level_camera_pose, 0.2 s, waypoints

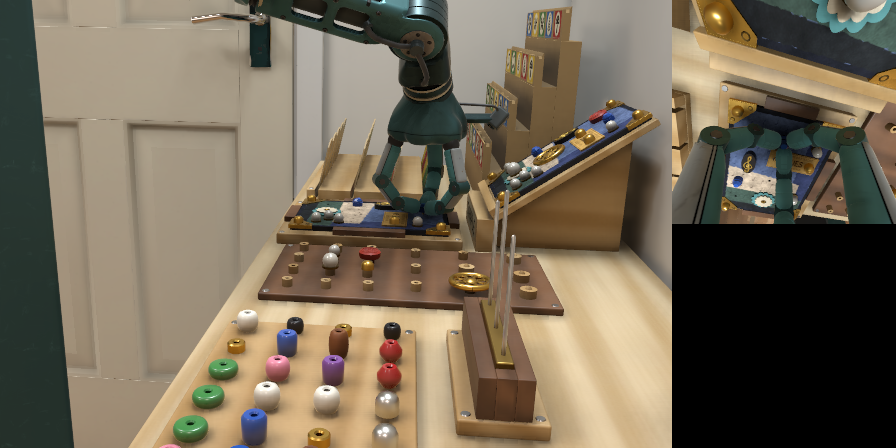R 114 231 879, 0 100 0, -36 0 -93, 9, tips 0 -13 136, 11 6 136, -11 7 136. Base. Camera 248, 0 27 96, 100 -2 0
R529558470500600500464500407009t500500500i500500500m500500500 B500500500

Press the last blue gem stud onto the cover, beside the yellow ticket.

R529559470500600500464500407005t500501499i498499498m502499499
